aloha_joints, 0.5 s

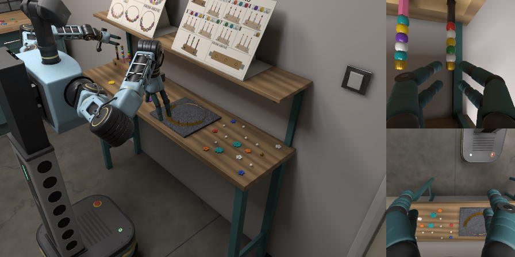R joints 64 111 -28 136 125 -108 -54, 251 -350 1072, 0 0 -100, 0 100 0, 112, tips 19 -66 131, 19 66 131, -19 66 131, -19 -66 131. L joints 112 79 -124 84 -122 21 133, 635 555 973, 87 18 -47, -20 98 0, 25, tips 19 21 131, 19 -21 131, -19 -21 131, -19 20 131. Torso joints 635. Base. Camera -330 -1190 1706, 55 60 -58, 74 -67 1
[1.954, 1.386, -2.159, 1.463, -2.134, 0.368, 2.315, 0.23, 0.019, 0.021, 0.131, 0.019, -0.021, 0.131, -0.019, -0.021, 0.131, -0.019, 0.020, 0.131, 1.121, 1.933, -0.491, 2.369, 2.178, -1.885, -0.946, 1.00, 0.019, -0.066, 0.131, 0.019, 0.066, 0.131, -0.019, 0.066, 0.131, -0.019, -0.066, 0.131, 0.635, 0.000, 0.000, 0.000]

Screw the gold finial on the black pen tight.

[1.957, 1.384, -2.162, 1.460, -2.112, 0.370, 2.291, 0.06, 0.019, 0.011, 0.131, 0.019, -0.012, 0.131, -0.019, -0.012, 0.131, -0.019, 0.009, 0.131, 1.121, 1.933, -0.491, 2.369, 2.178, -1.885, -0.946, 1.00, 0.019, -0.066, 0.131, 0.019, 0.066, 0.131, -0.019, 0.066, 0.131, -0.019, -0.066, 0.131, 0.635, 0.000, 0.000, 0.000]
